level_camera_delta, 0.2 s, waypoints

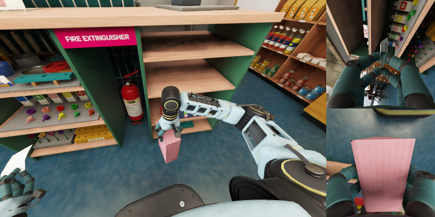R 27 460 286, 0 100 0, -94 0 -34, 64, tips 18 -38 131, 19 42 132, -19 41 132, -19 -37 131. L -513 426 100, -57 -17 80, 7 96 26, 0, tips 19 5 131, 19 -6 130, -19 -5 130, -19 7 130. Base. Head -20 45. Camera 894, 0 71 71, 100 0 0

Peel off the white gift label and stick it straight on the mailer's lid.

R500450500500500500486t500514498i500474496m500479498r500523496 L500450500501501501500t500492496i500514493m500513492r500486492 B500500500 E503499
